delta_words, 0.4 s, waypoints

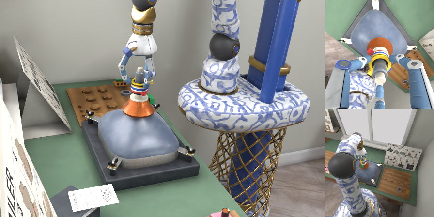R -34 454 1062, 0 100 0, -60 0 80, 48, tips 0 -31 146, 28 16 146, -28 16 146. Base. Camera 711, 4 46 89, 100 -8 0

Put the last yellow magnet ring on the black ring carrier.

R right 1 down 1 near 1 ccw 1 close 2t500500500
